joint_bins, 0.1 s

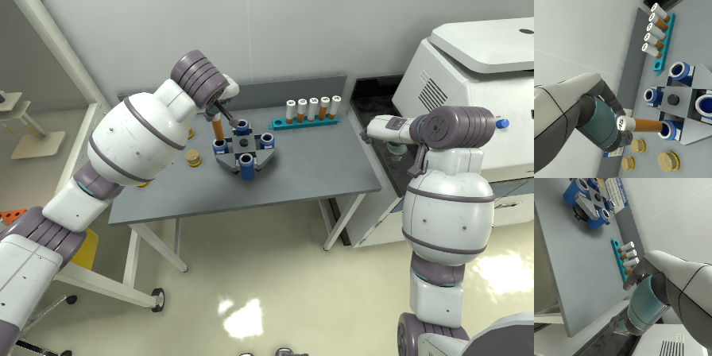R joints 20 14 15 126 27 -91 -48, 590 -361 967, 28 -33 -90, 77 64 0, 40, tips 22 17 153, 22 99 154, 9 54 93. L joints 55 29 -45 112 15 -87 7, 725 113 1011, 27 41 -87, -85 53 -1, 16, tips 21 -33 153, 23 -81 155, 9 -56 78. Torso joints 534. Base. Camera 142 -3 1500, 56 -4 -83, -6 -100 0

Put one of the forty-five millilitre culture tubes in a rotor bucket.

128 128 128 128 128 128 128 86 128 128 128 128 128 128 128 128 128 128 128 128 128 128 128 128 1 128 128 128 128 128 128 128 128 128 128 128 128 128
